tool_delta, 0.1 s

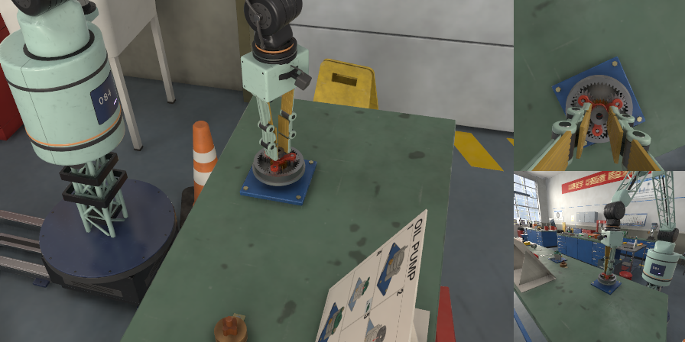R 5 846 1046, 0 100 0, -76 0 -65, 26. Camera 952, -3 66 75, 100 5 0

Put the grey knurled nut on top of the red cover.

R500500503500500500487
